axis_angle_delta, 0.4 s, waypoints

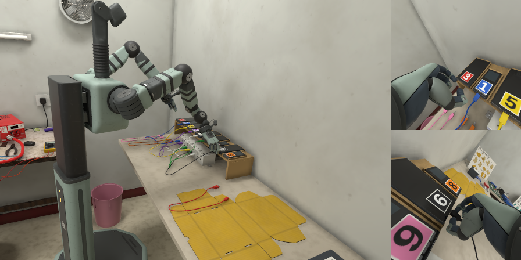R 501 -316 102, 17 -12 -98, -29 -95 7, 6, tips 13 26 89, 15 52 92, 6 38 52, -9 37 46. L 593 135 201, 41 -29 -87, -58 -82 0, 11, tips 14 -23 90, 15 -56 92, 5 -36 62, -8 -34 55. Base. Camera -411 -1117 647, 65 68 -33, 74 -67 8

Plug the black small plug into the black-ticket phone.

right position: -1.1 0.3 0.0; rotation: -0.05 -0.98 0.21 9.2; gripper: 1.0; thumb: 0.1 -0.3 0.1; index: -0.1 0.4 0.0; middle: 0.0 -0.2 0.9; ring: 0.0 -0.3 0.8
left position: 0.0 0.0 0.0; gripper: 1.1; thumb: 0.0 0.0 0.0; index: 0.0 0.0 0.0; middle: 0.0 0.0 0.0; ring: 0.0 0.0 0.0
base: 0.0 0.0 0.0
